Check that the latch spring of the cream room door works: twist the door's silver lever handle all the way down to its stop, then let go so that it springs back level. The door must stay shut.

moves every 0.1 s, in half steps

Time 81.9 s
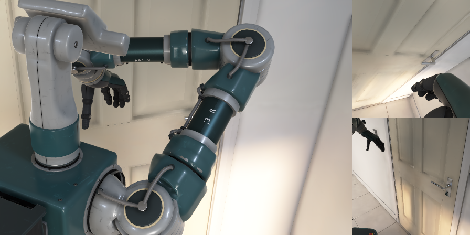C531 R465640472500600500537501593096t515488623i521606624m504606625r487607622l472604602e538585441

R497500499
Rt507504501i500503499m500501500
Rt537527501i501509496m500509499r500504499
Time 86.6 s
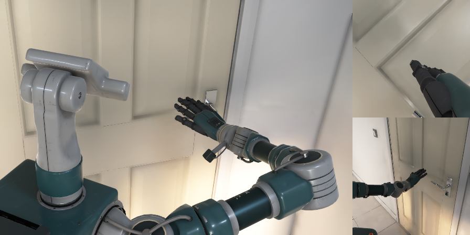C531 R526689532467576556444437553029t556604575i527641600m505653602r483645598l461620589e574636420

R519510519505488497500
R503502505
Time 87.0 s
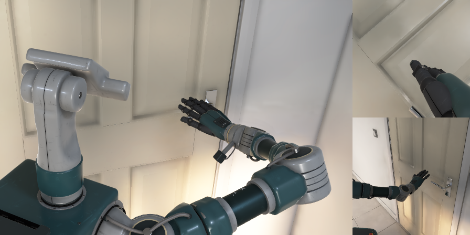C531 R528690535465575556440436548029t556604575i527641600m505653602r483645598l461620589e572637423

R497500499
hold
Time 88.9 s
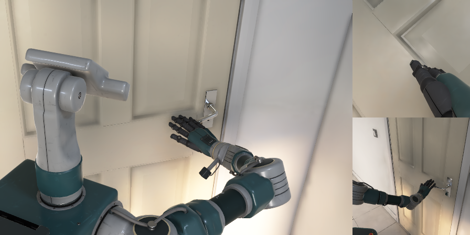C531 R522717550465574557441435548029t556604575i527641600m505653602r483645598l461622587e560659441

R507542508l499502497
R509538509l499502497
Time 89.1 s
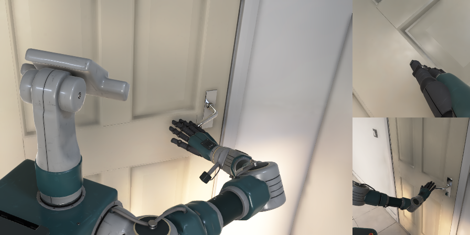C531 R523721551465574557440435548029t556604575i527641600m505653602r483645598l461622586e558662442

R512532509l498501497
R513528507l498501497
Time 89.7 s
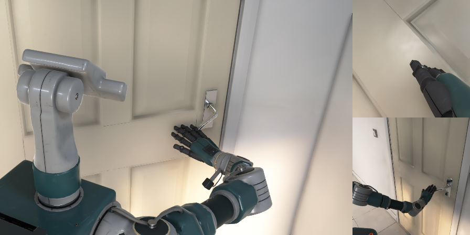C531 R525727553465574558439435546029t556604575i527641600m505653602r483645598l464628578e552668445

Rl494496502
Rl494496504
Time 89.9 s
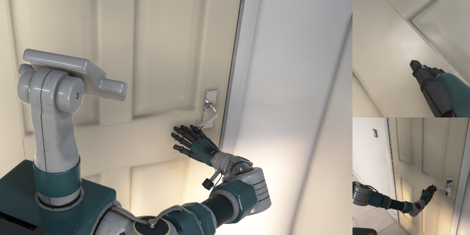C531 R525727553466574558439436546029t556604575i527641600m505653602r483645598l464628576e552668445

R504504500l493495506
R496510497l491495507
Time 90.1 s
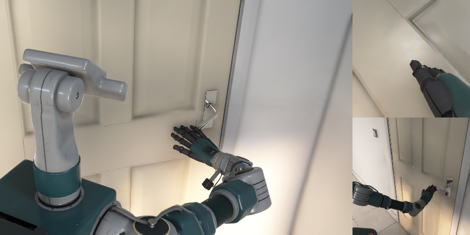C531 R525727553466574558439436546029t556604575i527641600m505653602r483645598l464628576e552668445

R483518493l492494508
R471536488l492493508
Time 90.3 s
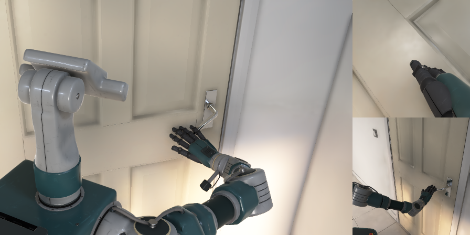C531 R523729552466573559439435546029t556604575i527641600m505653602r483645598l458628577e553668444

R460550485l494492510
R457554484
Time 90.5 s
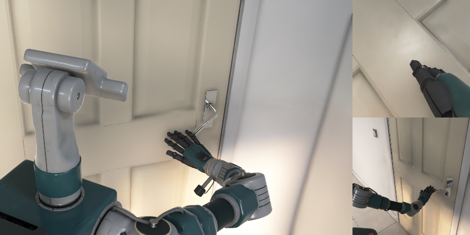C531 R519733550466573558439435546029t556604575i527641600m505653602r483645598l456626578e553671444

R459550479l497492510
R469528464l500494507
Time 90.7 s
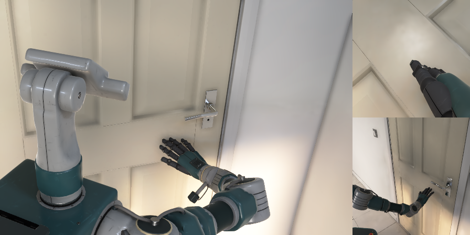C531 R515739548465575557440436548029t556604575i527641600m505653602r483645598l454620586e553674443

R481504440l505501501
R500484416l506502499
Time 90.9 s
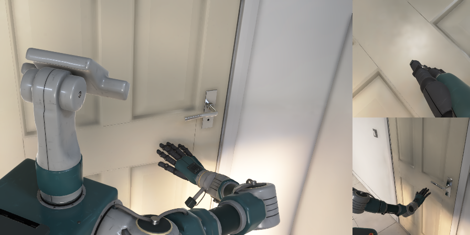C531 R514739541465575557440436548029t556604575i527641600m505653602r483645598l457620587e558673439

R512476400l505504497
R522472397
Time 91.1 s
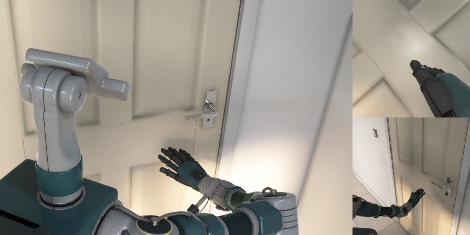C531 R516736530465575557441436548029t556604575i527641600m505653602r483645598l460622585e566671430

R525474403
R521478421
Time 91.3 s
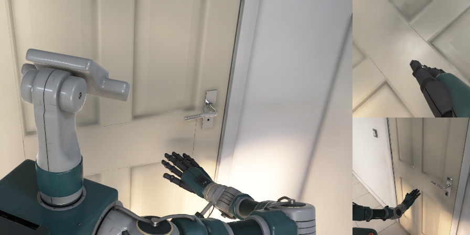C531 R519733520465575557441436548029t556604575i527641600m505653602r483645598l460623585e573669420

R515484440
R507492467
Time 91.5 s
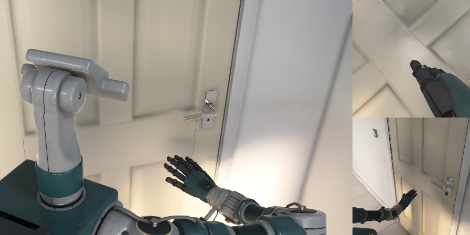C531 R521732515465575557441435548029t556604575i527641600m505653602r483645598l460623585e576667414

hold
hold
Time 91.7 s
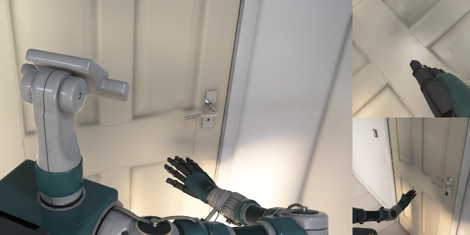C531 R521732515465575557441436548029t556604575i527641600m505653602r483645598l460623585e577667413

hold
hold
hold
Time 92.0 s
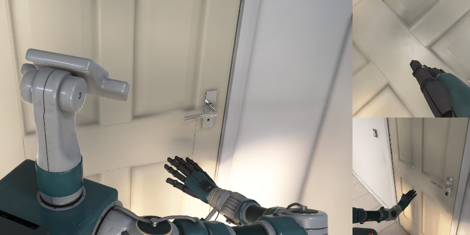C531 R521732515465575556441436548029t556604575i527641600m505653602r483645598l460623585e577667413

R501498497
hold
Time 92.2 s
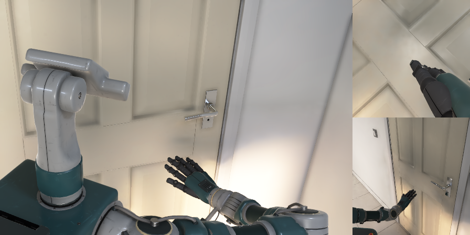C531 R521732514465575556441436548029t556604575i527641600m505653602r483645598l460623585e577667413

hold
hold
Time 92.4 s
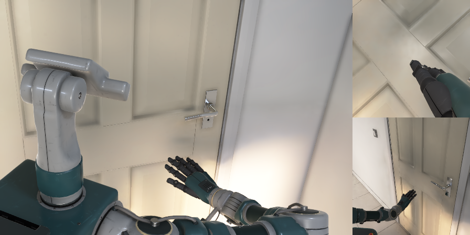C531 R521732514465575556441436548029t556604575i527641600m505653602r483645598l460623585e577667413

hold
hold
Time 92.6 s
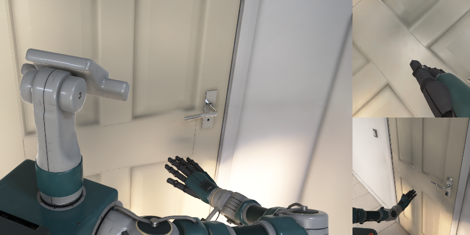C531 R521732514465575556441436548029t556604575i527641600m505653602r483645598l460623585e577667413

hold
hold
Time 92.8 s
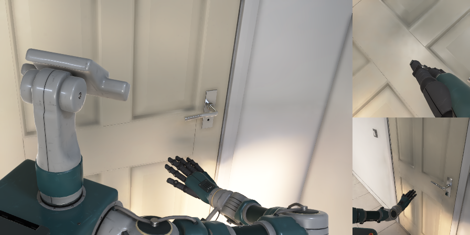C531 R521732514465575556441436548029t556604575i527641600m505653602r483645598l460623585e577667413

hold
hold
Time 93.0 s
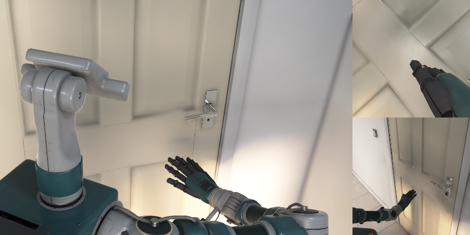C531 R521732514465575556441436548029t556604575i527641600m505653602r483645598l460623585e577667413

done
